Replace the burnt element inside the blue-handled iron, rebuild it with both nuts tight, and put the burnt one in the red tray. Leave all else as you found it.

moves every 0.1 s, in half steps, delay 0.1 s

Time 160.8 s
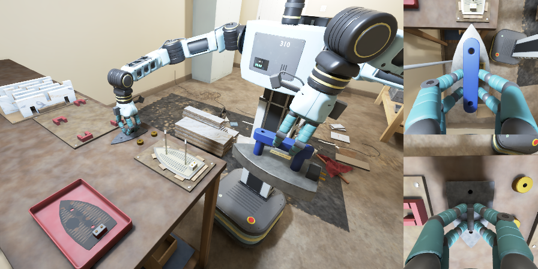C534 R428620428500600500583500444007t518488631i519511632m481512632r481488631e470552492 L549563339486599509555500583018t519518630i519483630m481483630r481517630e630530346

R506450498500504500500t500537471i500452449m500452450r500548450
R516428491500512500500
R539406475500528500500t500535473i500452449r500547452
R559394458498546501500
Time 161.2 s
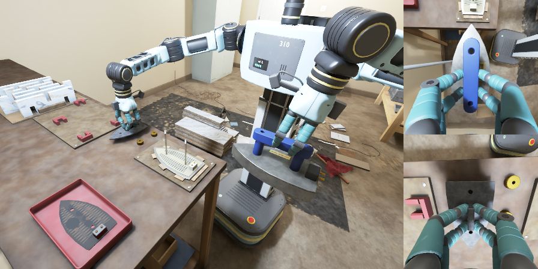C534 R429612427500600500580500441004t519490630i519510631m481510631r481490630e469550493 L549563339486599509555500583018t519518630i519483630m481483630r481517630e630530346

R574388445500560500500
R579392439500566500500e498468462
R587402433500572500500e502472454
R594420428500578500500e506478447
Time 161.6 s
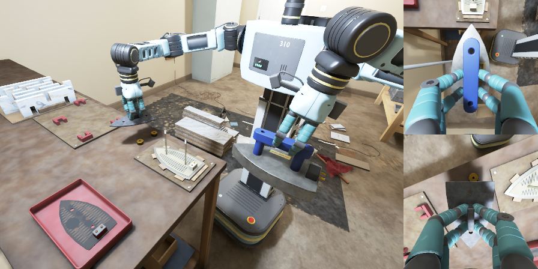C534 R439596419500600500560500420004t519490630i519510631m481510631r481490630e468546491 L549563339486599509555500583018t519518630i519483630m481483630r481517630e630530346

R601440425499582498500e511490436
R600460423499584498500e516496432
R597474426500582500500e520498432
R592484429500578500500
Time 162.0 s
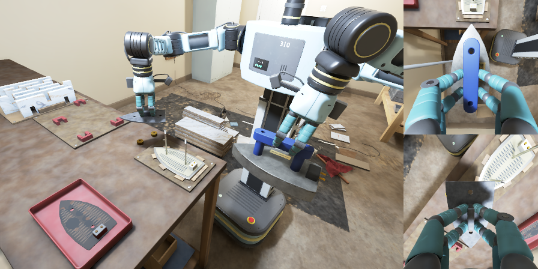C534 R457585405500600500510500401004t519490630i519510631m481510631r481490630e469543481 L549563339486599509555500583018t519518630i519483630m481483630r481517630e630530346

R586492438500572500500
R578498444497564500500
R572502449497560500500
R567502452498556501500 Li500549452r500451453
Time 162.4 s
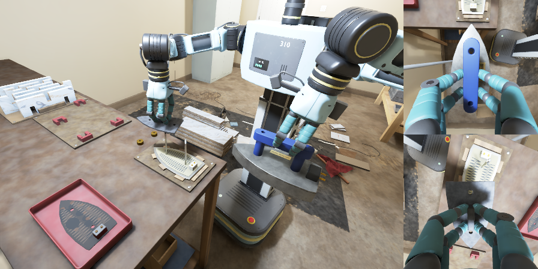C534 R472584393500600501469501405004t519490630i519510631m481510631r481490630e473544470 L550563338486599509555500583018t519518630i519483630m481483630r481517630e630530346

R557500459500548500500
R545500470500536500500
R526498484497522500500
hold
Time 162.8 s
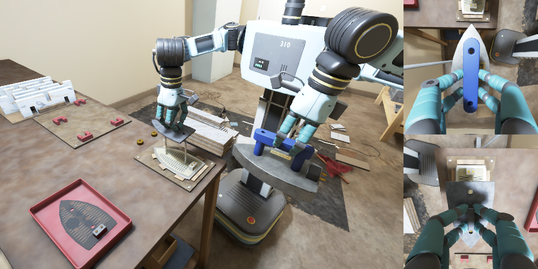C534 R480585387500600501446501416004t519490630i519510631m481510631r481490630e478545462 L550563338486599509555500583018t519518630i519483630m481483630r481517630e630530346

hold
R501496504500500500500
hold
Rt500535474i500452448m500452449
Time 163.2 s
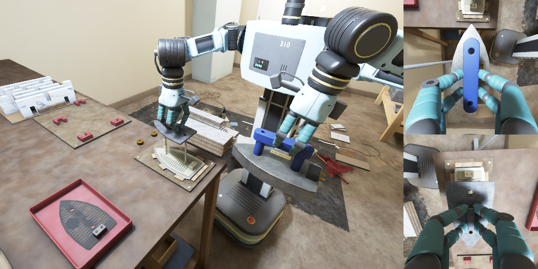C534 R482585386500600500442500419004t519490630i519510631m481510631r481490630e478545461 L549563339486599509555500583018t519518630i519483630m481483630r481517630e630530346

hold
R502498506497498502500
R502504506495498503500
R502508506493498505500
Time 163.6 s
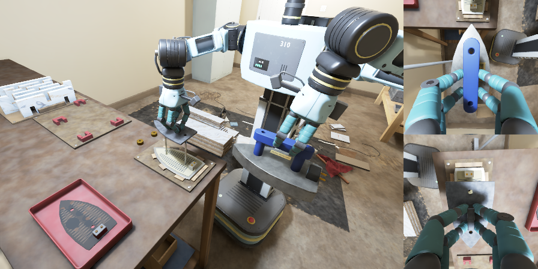C534 R482585386499600500442499418004t519490630i519510631m481510631r481490630e478545461 L550563338486599509555500583018t519518630i519483630m481483630r481517630e630530346

R502510506495500503500
R502508506
R501508504
R501508504
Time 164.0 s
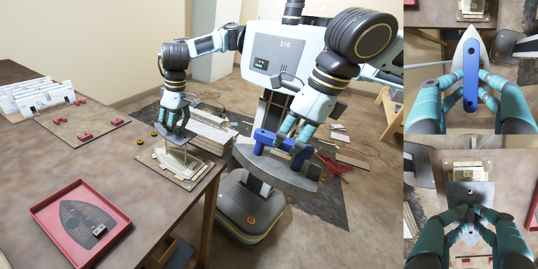C534 R482588386497600497443496418004t519490630i519510631m481510631r481490630e477547463 L550563339486599509555500583018t519518630i519483630m481483630r481517630e630530346

R501508504
R502506503
R502504503
hold
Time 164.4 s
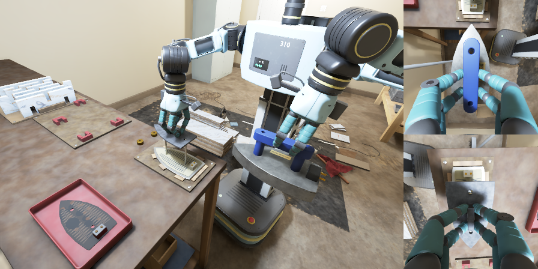C534 R482590386498600497443496418004t519490630i519510631m481510631r481490630e478548463 L550563339486599509555500583018t519518630i519483630m481483630r481517630e630530346

R501498504
hold
hold
Rt500534475i500452447
hold
hold
R499496506
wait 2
R501494504
